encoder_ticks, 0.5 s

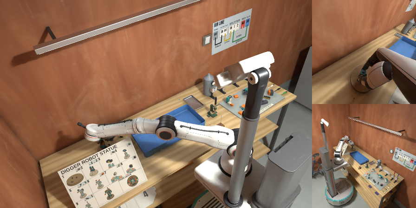R joints -45 69 35 -63 85 108, 749 489 130, 34 27 -90, 39 -91 -13, 6, tips 22 47 176, 23 85 178, 9 64 89, -14 61 80, -31 59 72. Torso joints 557. Base. Camera -339 650 1251, 66 -37 -65, -58 -81 -12
1536,2831,2448,1333,3017,3279,6,22,47,176,23,85,178,9,64,89,-14,61,80,-31,59,72,557,0,0,2048

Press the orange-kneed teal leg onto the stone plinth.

1530,2892,2344,1295,3096,3225,0,24,67,170,26,65,171,9,64,89,-14,60,80,-30,59,73,557,0,0,2048
